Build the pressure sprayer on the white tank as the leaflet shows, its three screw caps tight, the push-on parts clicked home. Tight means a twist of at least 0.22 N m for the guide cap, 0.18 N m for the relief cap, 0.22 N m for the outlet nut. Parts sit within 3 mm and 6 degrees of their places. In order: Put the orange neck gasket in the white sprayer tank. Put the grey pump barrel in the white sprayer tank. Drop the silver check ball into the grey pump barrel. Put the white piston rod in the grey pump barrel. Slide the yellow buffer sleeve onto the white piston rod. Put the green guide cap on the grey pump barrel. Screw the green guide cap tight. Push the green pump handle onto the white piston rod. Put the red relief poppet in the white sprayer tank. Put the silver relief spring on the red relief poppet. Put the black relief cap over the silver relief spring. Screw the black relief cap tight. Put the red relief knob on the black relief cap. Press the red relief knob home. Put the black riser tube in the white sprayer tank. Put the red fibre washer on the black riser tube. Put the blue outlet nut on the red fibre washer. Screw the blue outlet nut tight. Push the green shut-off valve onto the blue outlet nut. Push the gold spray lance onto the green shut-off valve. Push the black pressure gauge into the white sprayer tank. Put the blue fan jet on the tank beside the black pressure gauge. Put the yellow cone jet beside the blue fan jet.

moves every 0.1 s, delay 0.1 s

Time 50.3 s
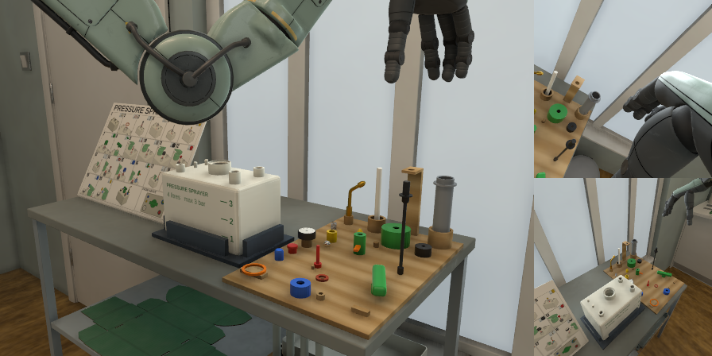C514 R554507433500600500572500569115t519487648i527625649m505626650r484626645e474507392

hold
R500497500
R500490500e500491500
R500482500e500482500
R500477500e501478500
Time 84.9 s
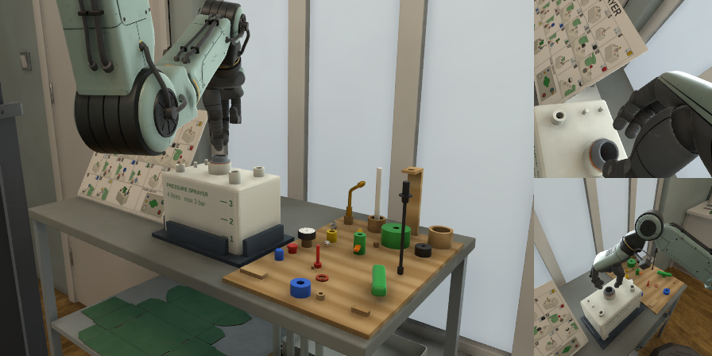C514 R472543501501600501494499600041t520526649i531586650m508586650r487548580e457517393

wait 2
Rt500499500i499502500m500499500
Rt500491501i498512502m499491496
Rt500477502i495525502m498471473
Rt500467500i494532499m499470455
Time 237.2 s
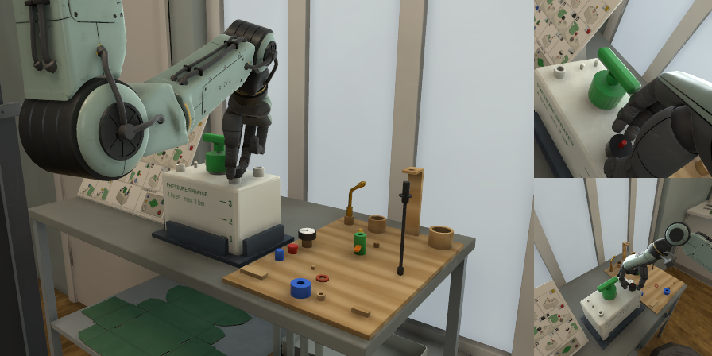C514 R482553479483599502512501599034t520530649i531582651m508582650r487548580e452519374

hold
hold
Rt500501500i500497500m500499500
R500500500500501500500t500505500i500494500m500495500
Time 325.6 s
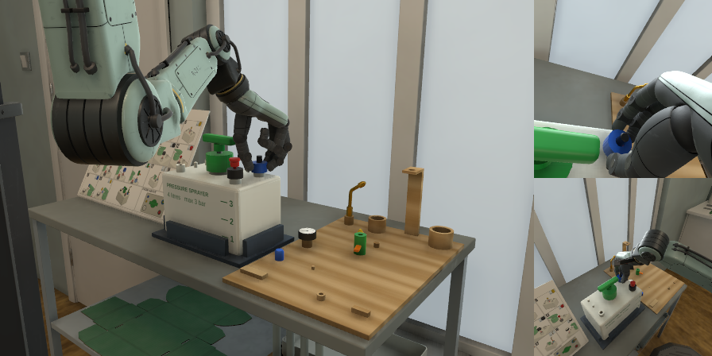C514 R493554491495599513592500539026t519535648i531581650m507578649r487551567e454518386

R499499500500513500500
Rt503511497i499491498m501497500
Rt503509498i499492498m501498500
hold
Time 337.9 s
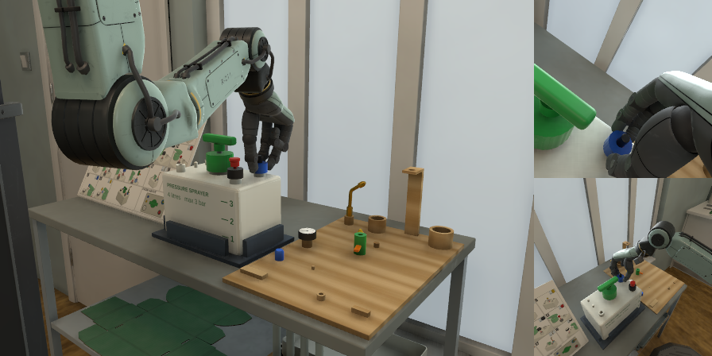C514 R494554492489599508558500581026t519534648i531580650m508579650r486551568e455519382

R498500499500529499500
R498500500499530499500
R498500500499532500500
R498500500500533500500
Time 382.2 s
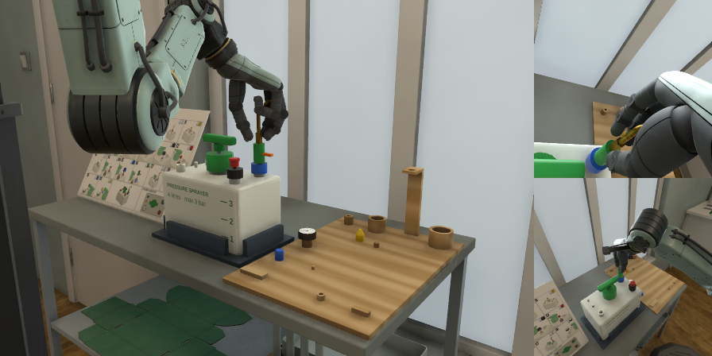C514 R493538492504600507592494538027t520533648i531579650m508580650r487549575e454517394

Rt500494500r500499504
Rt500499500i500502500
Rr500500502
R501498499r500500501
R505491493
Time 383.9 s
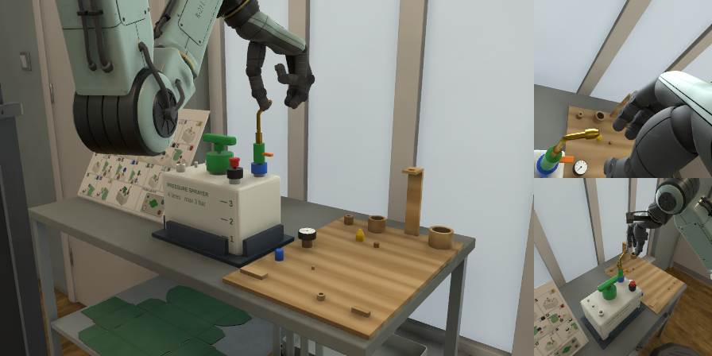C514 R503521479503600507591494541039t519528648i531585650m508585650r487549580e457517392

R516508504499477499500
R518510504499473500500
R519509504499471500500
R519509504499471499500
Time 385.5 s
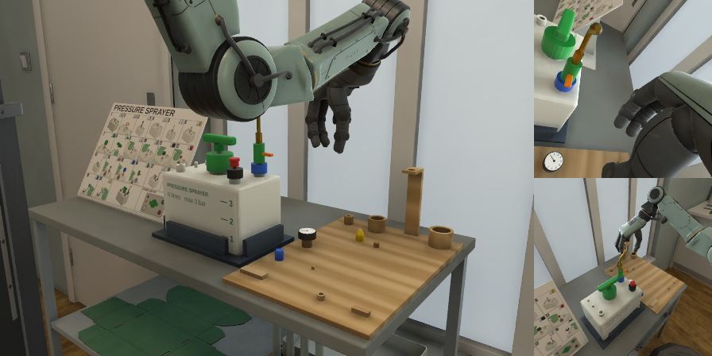C514 R529545487499600501455499589048t519523648i531589650m508590650r487549580e486508405

R485554499500489499500
R486553494500490499500
R488549491500491500500
R491539490500493500500
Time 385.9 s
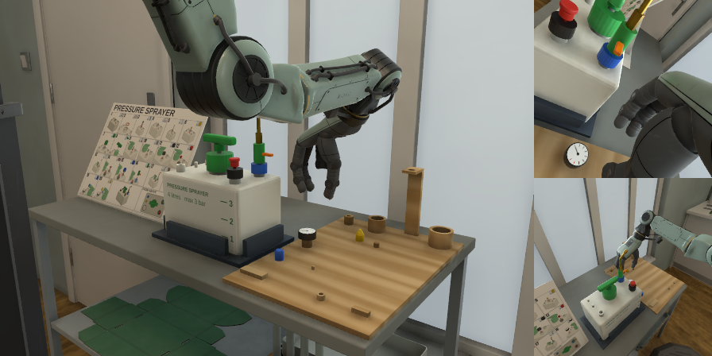C514 R523569486500600500438500578048t519523648i531589650m508590650r487549580e485508405

R495527492500495499500
R497514495500497499500
hold
hold
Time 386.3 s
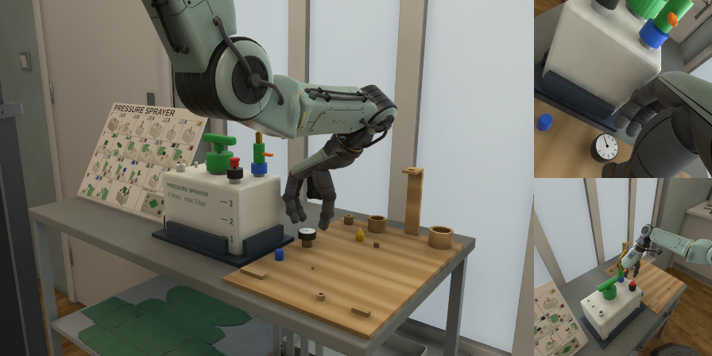C514 R520582483500600500431500573048t519523648i531589650m508590650r487549580e484508405

hold
R497506497
R495513495
R496515496
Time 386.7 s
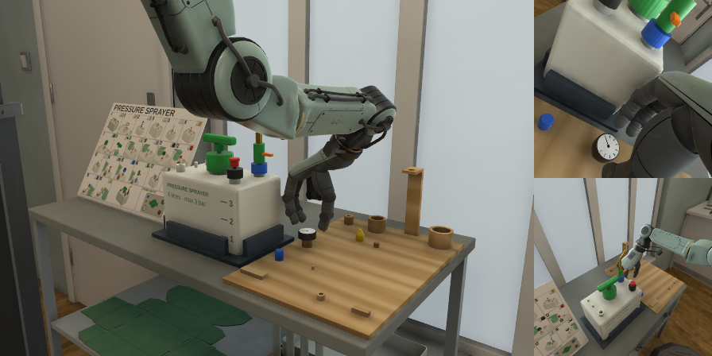C514 R519583482500600500431500573048t519523648i531589650m508590650r487549580e484509405

R499512499
hold
R501501501
hold
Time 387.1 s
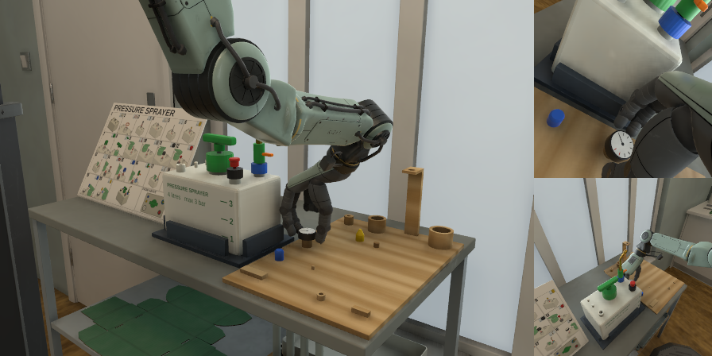C514 R518588481500600500431500573048t519523648i531589650m508590650r487549580e484509405

hold
Rt500502500i500499500m500499500
Rt500506500i500495500m500495500
hold
Ri500495500m500495500
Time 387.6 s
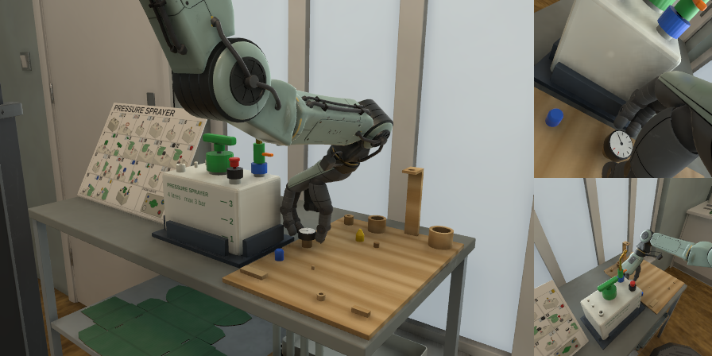C514 R518588482500600500431500573044t519525648i531588650m508588650r487549580e484509405

Rt500503500i500496500m500495500
Rt500503500i500496500m500495500
Rt500503500i500496500m500495500
Rt500499500i500495500m500495500
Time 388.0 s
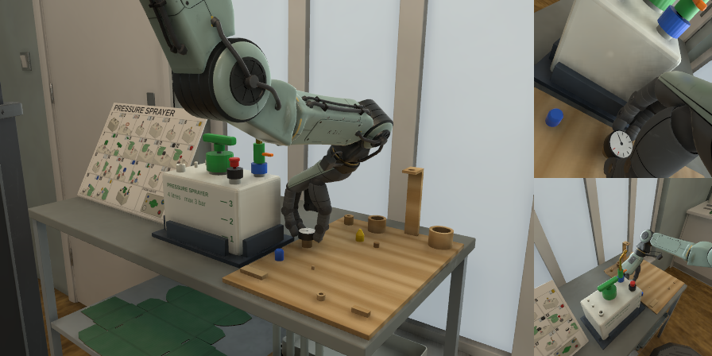C514 R518588482500600500431500573032t520530649i531581650m508580650r487549580e484509405

Rt500503499i500499499m500499499
Rt500507498i499498499m500498498r500500497
Rt501511498i499497499m500497498r500500496
hold
Rm500496499r500500497
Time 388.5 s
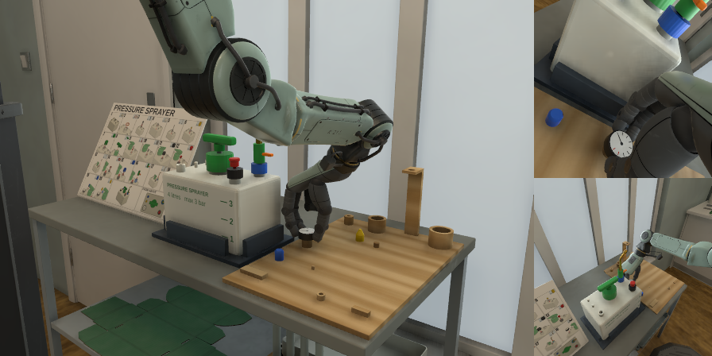C514 R518588482500600500431500573031t520531648i531581650m508580649r487549576e484509405

Ri499495499r500500497
Rr500500497
R500499500m500495499r500501497
R500493500r500501497
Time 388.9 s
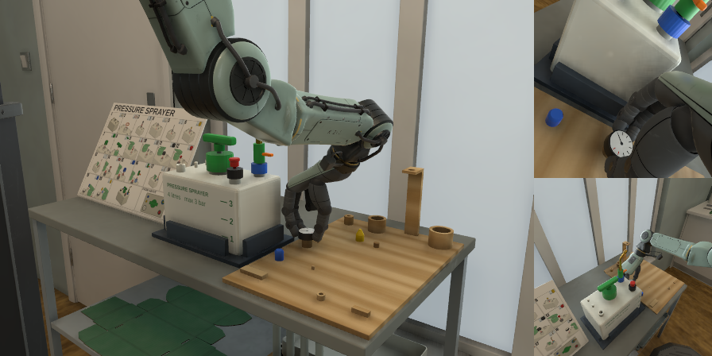C514 R518588482500600500431500573030t520531648i530581650m508580649r487549573e484509405

R501485500
R505481504r500501497
R511481509
R520482519
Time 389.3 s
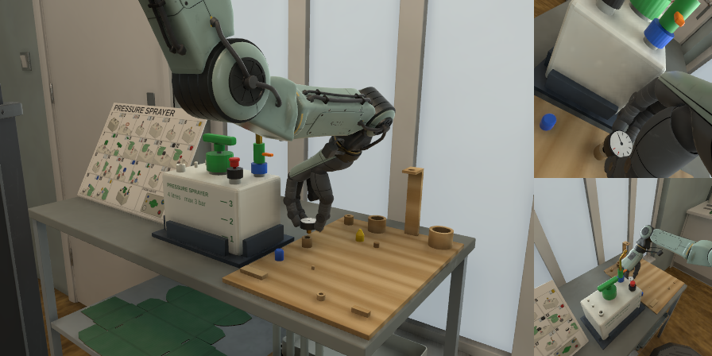C514 R520582483500600500431500573030t520531648i530581650m508580650r487550569e484509405

R524481528r500501499
R509473534
R489466534
R475463531
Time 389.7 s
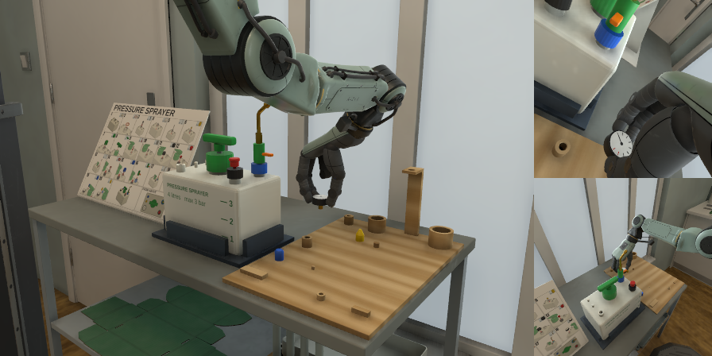C514 R526571495500600500431500573030t520531648i530581650m508580650r487551568e492501414

R468463528
R467464527
R467465526
R465466523
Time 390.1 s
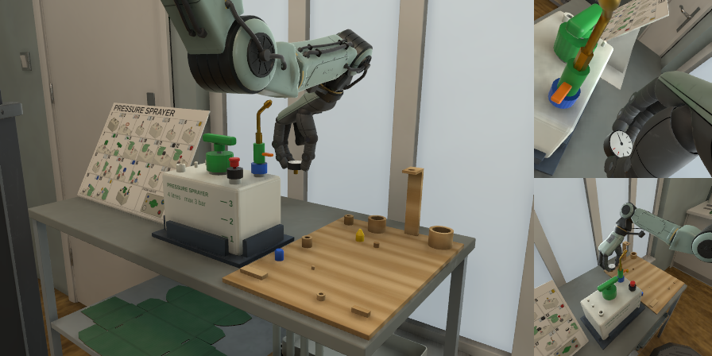C514 R512555508501600500431501573030t520531648i530581650m508580650r487551568e487501420

R462467519
R458468513
R455469507
R453472499
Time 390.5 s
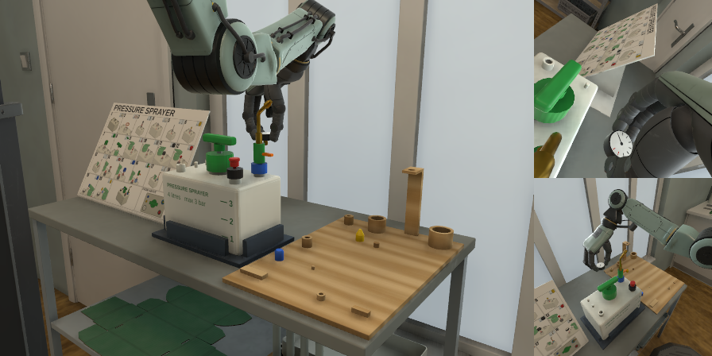C514 R494540516501600500431501573030t520531648i530581650m508580650r487551568e480501423

R452475493
R452479487
R452482483500501501500
R452488478
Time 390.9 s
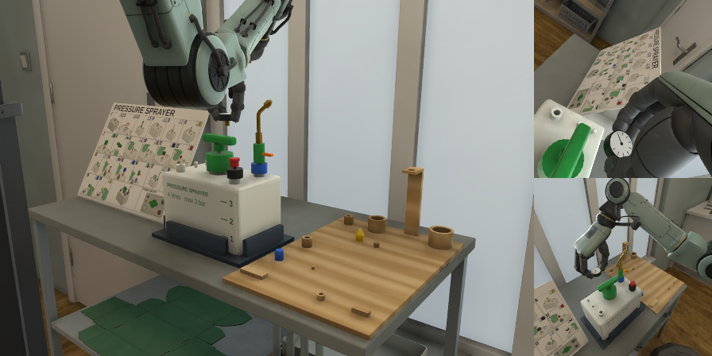C514 R473530512501600500432500573030t520531648i530581650m508580650r487551568e470506420

R453494473
R458506470
R465518472
R478532490
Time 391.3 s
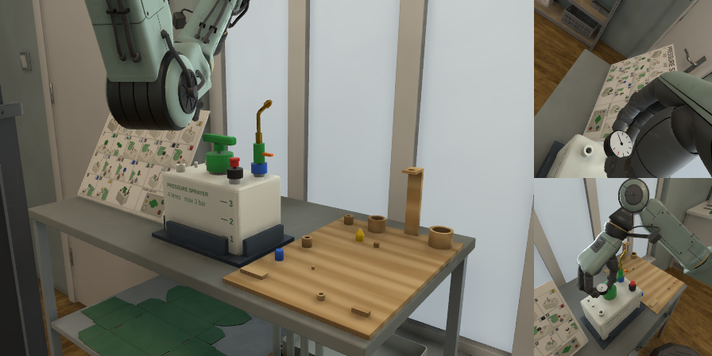C514 R453529500501600500432500574030t520531648i530581650m508580650r487551568e461512409

R491541509
R500537517
R504526516
R504513509
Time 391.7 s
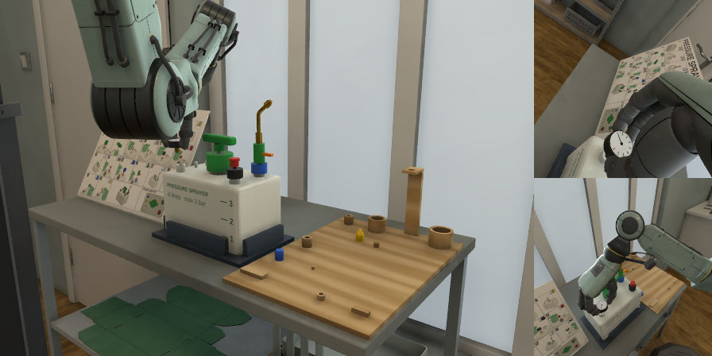C514 R450545503500600499432501573030t520531648i530581650m508580650r487551568e458514404

Rt499508498i500496499
hold
hold
R501505501501500500500
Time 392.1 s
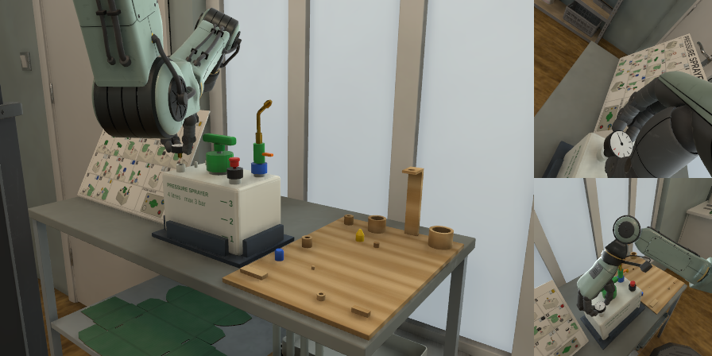C514 R450547504500600500432500573030t519531648i531581650m508580650r487551568e458514405

R501510501502500500500
R500510500
R500508499t501509498
R500506499
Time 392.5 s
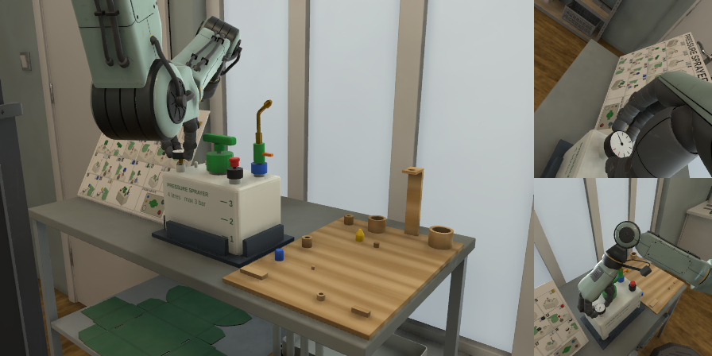C514 R450550504500600502432499573030t518531648i531580650m508580650r487551568e458515403

R500506500
R500507500
R500507500
hold
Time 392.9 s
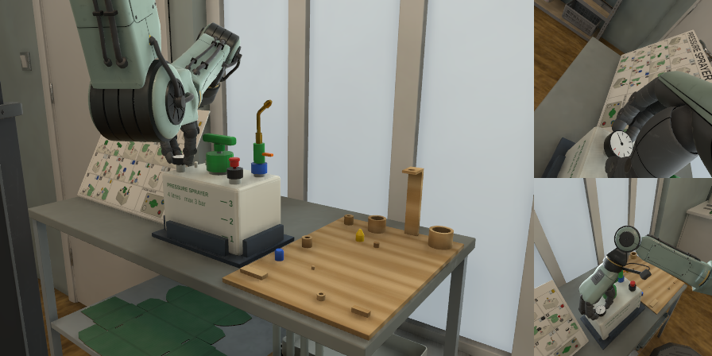C514 R450553504500600502432499573030t519531648i531581650m508580650r487551568e458515402

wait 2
Rt502512498i499494499m500493498
Rt504526493i498488497m500487495r500500502
Rt505539485i498480494m499480491r500500501
R500502500t505540484
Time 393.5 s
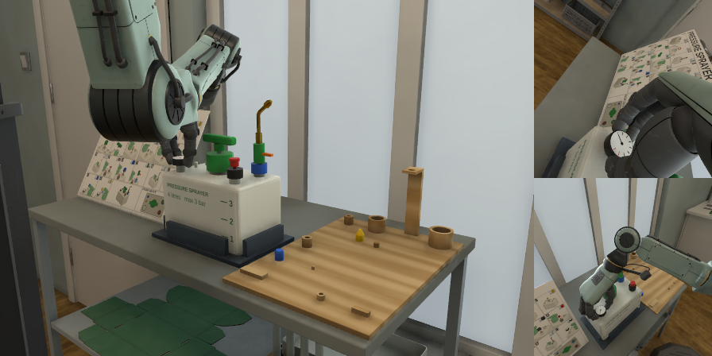C514 R450554504500600502432499573028t519532648i531580650m508579650r487551569e458515402

R500505500t505541484i497478493m499479491r500500499
R500508500
R500511500
R500515500
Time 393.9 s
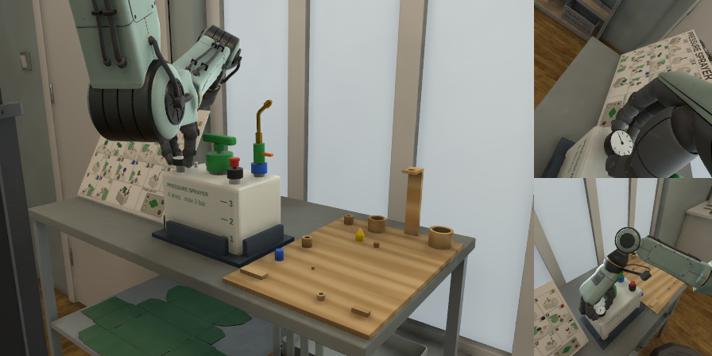C514 R450554504500600502432498573027t519533648i532579650m507579649r487551568e458515402

R500518500
R500520500
R500520500
R501520500
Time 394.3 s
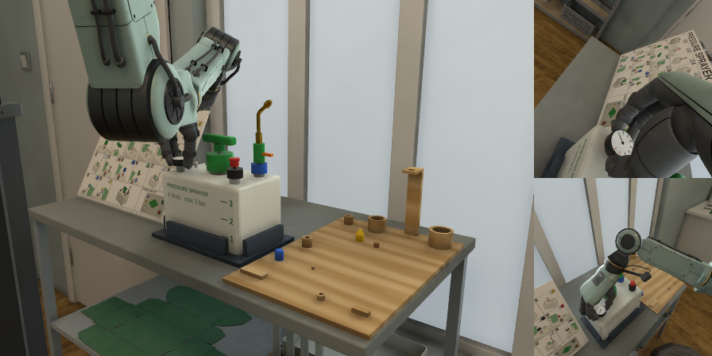C514 R450555504500600503432497573027t519532648i531579649m508578649r487551568e458515402

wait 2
R500512500
R500505500
R500502500t505542483r500501499
R500499499
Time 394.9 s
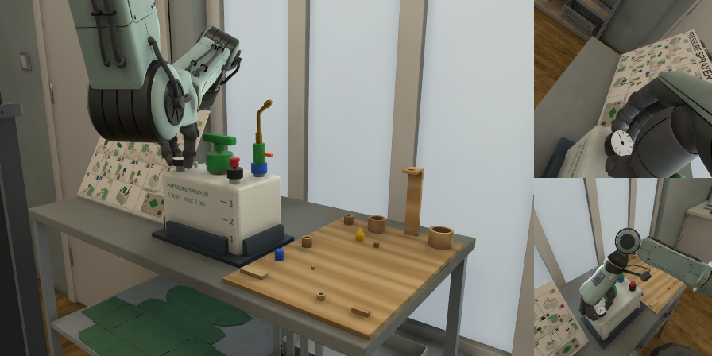C514 R450554504500600502432498573027t519532648i531579649m507578649r487551568e458515402

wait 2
Rt505539484i497481493m500482492
R500499500t504532488i497484495m500485494
R500498500t503525492i498488497m500488496r500500499
R500497499t502518495i498492498m500492497
R500496499t501512498i499494499m500495499
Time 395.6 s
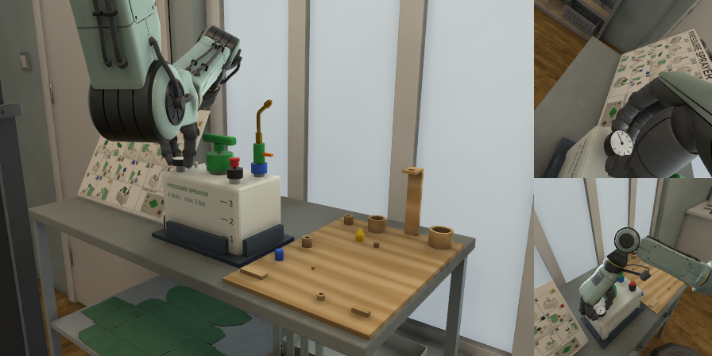C514 R450554504500600502432499573028t519532648i531579650m508578649r487552567e458515402

R500496500t501509498i499496499m500496499
Rt501508498i499497499m500497499
Rt501507499r500500501
R500498500t501506499i499498500m500498499r500499502
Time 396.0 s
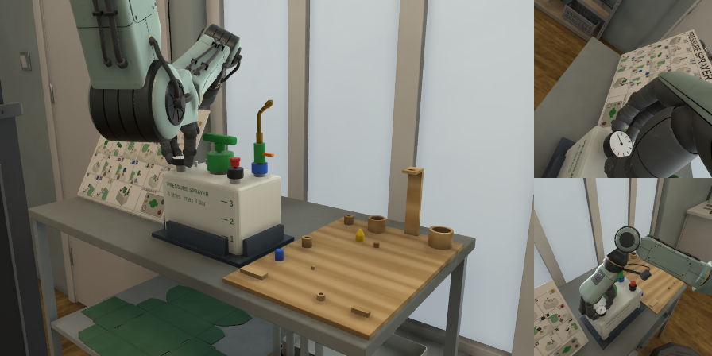C514 R450553504500600502432499573030t519530649i531580650m508579650r487552566e458515402

Rt500505499r500498503
Rt500504499m500498499r500499502
R500501500t500501500i500499500m500499500r500501499
R500503500t500499500i500500499m500499500
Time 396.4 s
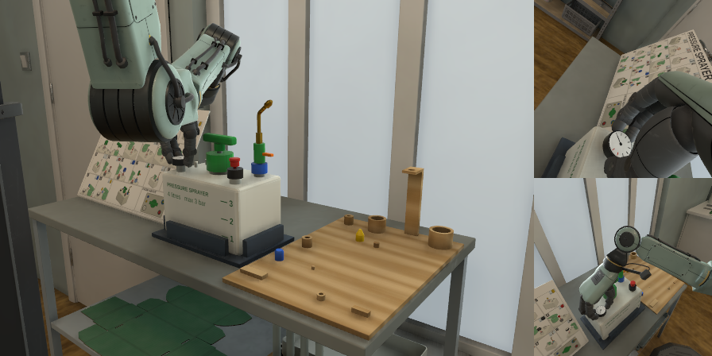C514 R450553504500600502432499573031t519530649i531581650m508580650r487551569e458515402

Rm500501500r500501498
Rt500499500i500501500
Rt500499500i500501500
R500500499t500497500i500503500m500503500
R500493499t500494500i500506500m500508500r500498504
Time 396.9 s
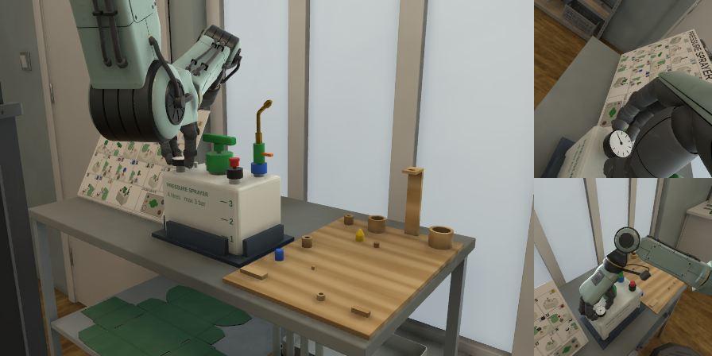C514 R450554504500600502432499573035t519528649i531583650m508582650r487552567e458515402

R501487500i500506500m500509500r500497507
R503486503t500497500m500505500r500497509
R505488505r500499507
R504493504r500500505
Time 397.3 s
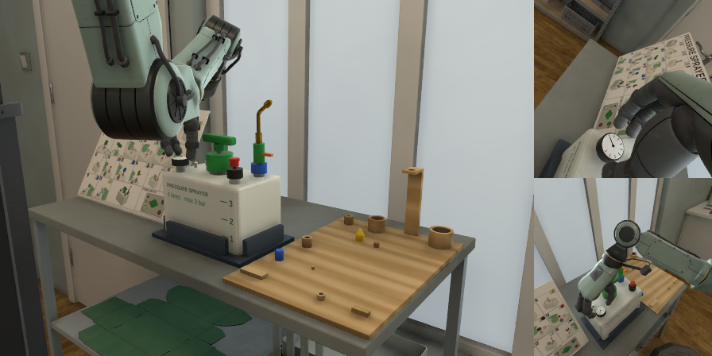C514 R451549505500600502432499573047t519523649i531589650m508589650r487549575e458514404

Rr500500503
hold
Rr500500501
R500499498t500503500i500498500m500498500r500500501
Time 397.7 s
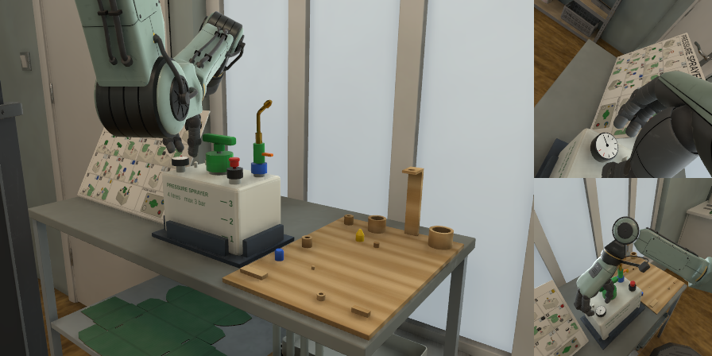C514 R452548506500600502432499573047t519523649i531589650m508589650r487549579e459514405

R502496489t500506500i500495500m500494500
R505493478500502500500
R508489464500503500500t500505500i500495500m500494500
R510485453499503500500t500505500i500495500m500495500
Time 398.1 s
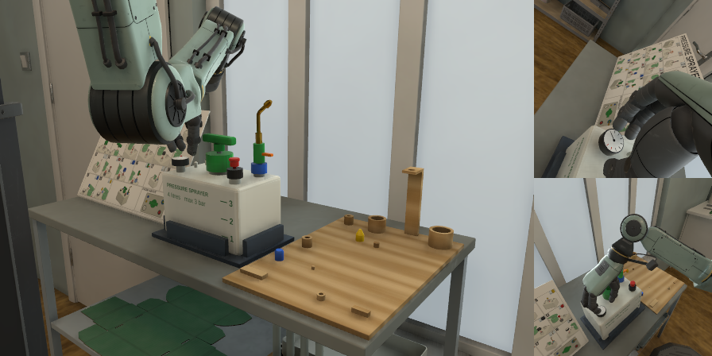C514 R453545499500600502434499575037t519528649i531584650m508584650r487549580e458515401

R513484448499504500500t500503499i499498500m500498499r500500499
R517486447499504500500t500503499i499498500m500498499r500500498
R525491450499506500500t500500499m500499500r500499500
R533497454498509500500t500502500r500500499
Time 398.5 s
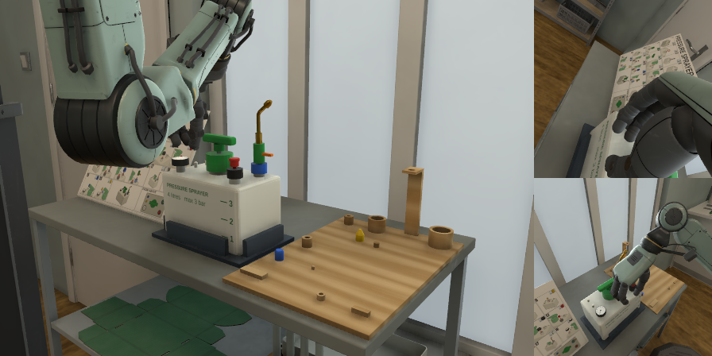C514 R460539476500600503438498579029t520533648i530581650m508580649r487549578e455519384

R539502459498511500500t500501500i500499500m500499500r500500498
R544505463498512500500
R546508466498512500500t500499501r500500502
R547511468499513499500
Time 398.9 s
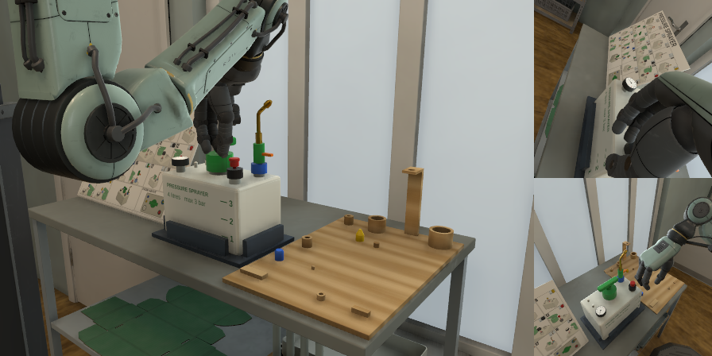C514 R480540457499600502455498589027t520533648i530579650m508579650r487548577e450519371

R548517474499513499500
R547524481498512499500
R538535498498510499500
R526544515499507499500
